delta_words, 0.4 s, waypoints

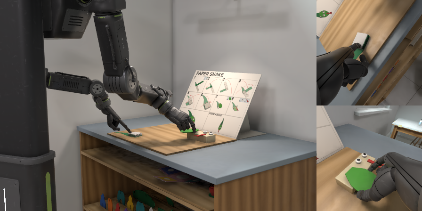R 115 332 1555, 38 86 35, 70 -1 -72, 33, tips 13 10 105, 13 72 105, 5 38 53, -8 35 47, -18 35 43. L -210 357 1622, -24 96 -10, -91 -26 -33, 0, tips 22 -70 73, 23 -123 78, 4 -34 53, -8 -32 49, -20 -31 45. Base. Camera 381, 0 15 99, 100 1 0

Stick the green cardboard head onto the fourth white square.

R left 16 up 18 away 4 ccw 8 close 18t501513498i501485499m500500500r500501500l500500500 L down 2 near 1 tipleft 1t500500500i499502504m500500500r500500500l500500500 B500500500
